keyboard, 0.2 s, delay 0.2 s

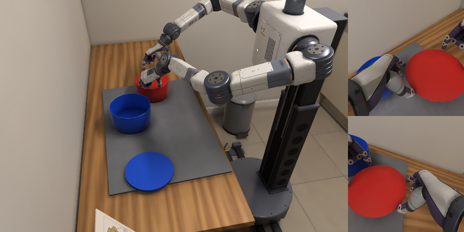R -126 808 1370, -2 95 -31, -100 -1 2, 54, tips 15 -1 124, 15 94 125, 6 43 74, -10 41 66, -22 39 59. L -130 809 1206, -1 95 32, 100 1 -1, 55, tips 15 1 124, 15 -94 125, 6 -44 74, -9 -40 65, -21 -39 59. Base. Camera 935, -1 64 77, 100 1 0

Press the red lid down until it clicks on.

R> d1 f8 L> f8 w1
